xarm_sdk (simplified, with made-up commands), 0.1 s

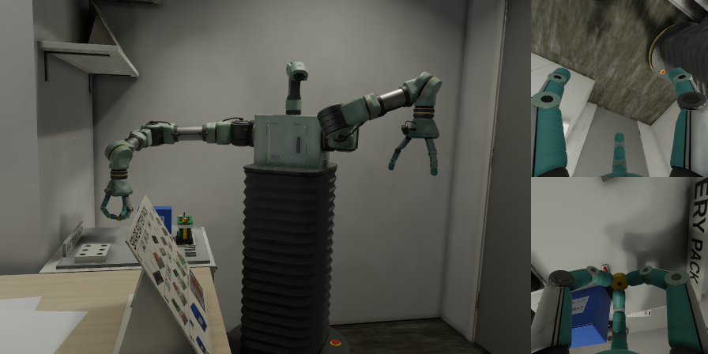R 454 -513 88, 0 0 -100, -24 -97 0, 19, tips 0 -18 131, 16 9 131, -15 8 132. L 330 500 334, 0 0 -100, 0 -100 0, 142, tips 0 82 147, 71 -41 147, -71 -41 147. Base. Camera 1740 537 470, -93 -35 -13, -36 93 3
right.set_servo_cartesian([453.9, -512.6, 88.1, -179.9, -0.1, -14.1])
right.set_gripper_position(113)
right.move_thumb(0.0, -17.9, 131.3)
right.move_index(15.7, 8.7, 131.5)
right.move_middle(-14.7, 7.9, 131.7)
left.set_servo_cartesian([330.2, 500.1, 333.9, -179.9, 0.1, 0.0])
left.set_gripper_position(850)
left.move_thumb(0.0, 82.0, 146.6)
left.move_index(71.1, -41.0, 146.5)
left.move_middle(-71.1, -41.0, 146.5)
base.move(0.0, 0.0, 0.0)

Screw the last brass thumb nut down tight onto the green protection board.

right.set_servo_cartesian([425.9, -469.3, 116.4, -179.9, -0.1, 7.4])
right.set_gripper_position(25)
right.move_thumb(0.0, -11.2, 127.2)
right.move_index(5.1, 3.2, 124.3)
right.move_middle(-4.7, 3.0, 125.0)
left.set_servo_cartesian([330.1, 500.2, 333.8, -179.9, 0.1, 0.0])
base.move(0.1, 0.1, 0.0)
